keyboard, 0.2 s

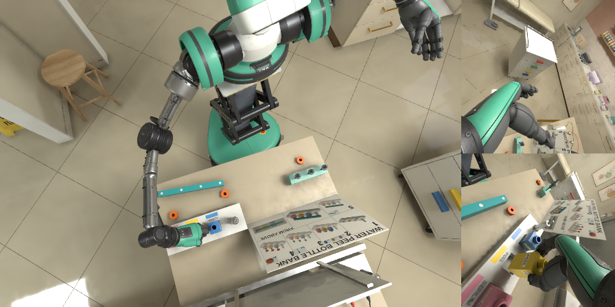R -137 967 -47, 0 96 -28, 94 9 33, 38, tips 15 19 124, 23 72 125, 7 72 125, -10 43 56, -22 42 51. L 521 566 440, 4 34 -94, -88 -44 -19, 96, tips 15 12 123, 21 -106 124, 4 -106 125, -13 -107 122, -28 -104 102. Base. Camera 1110, 0 96 27, 100 0 0

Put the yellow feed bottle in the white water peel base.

R> f9 x15
